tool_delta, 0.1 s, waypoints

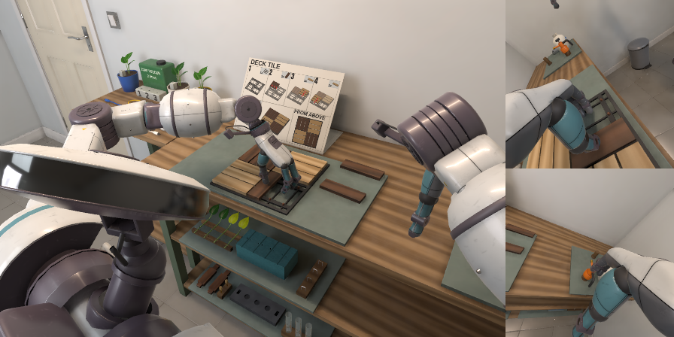R 326 476 503, 0 100 0, 86 0 51, 119, tips 21 -14 152, 30 130 154, 6 130 155. L 32 702 911, -3 100 3, -82 -5 57, 52, tips 21 -21 153, 30 -93 155, 6 -93 154. Base. Camera 753, -3 57 82, 100 6 0

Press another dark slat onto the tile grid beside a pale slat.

R500501500500500499500t500500500i500500500m500500500 L500500503499501500499t500498500i500501500m499500500 B500500500
